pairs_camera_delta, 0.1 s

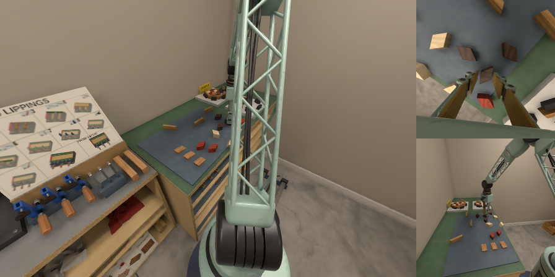R 152 -144 989, 0 76 65, 12 -65 75, 49. Base. Head -52 41. Camera 601, 0 -75 -66

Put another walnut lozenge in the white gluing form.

position x=+0 y=-1 z=+1 grip=-19 | base forward=+0 left=+0 turn_left=+0.0
